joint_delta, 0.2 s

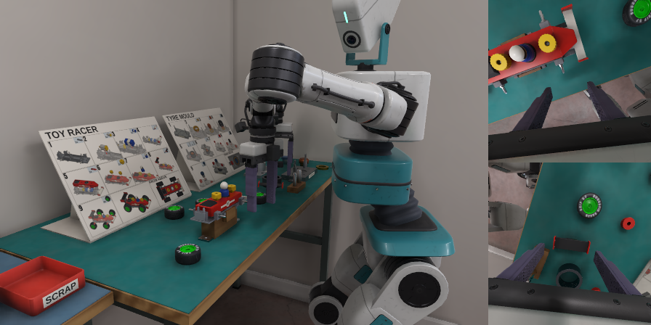R joints 109 45 -107 130 -81 79 -5, 330 -158 84, 0 0 -100, 100 -4 0, 103. L joints 109 43 -110 130 97 -76 53, 331 149 73, 0 0 -100, -50 -87 1, 74. Torso joints 302. Base. Camera 230 1056 392, 16 -96 -22, -99 -16 1

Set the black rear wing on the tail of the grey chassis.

R488495493496484492502500 L500500500499501500500500 B500500500
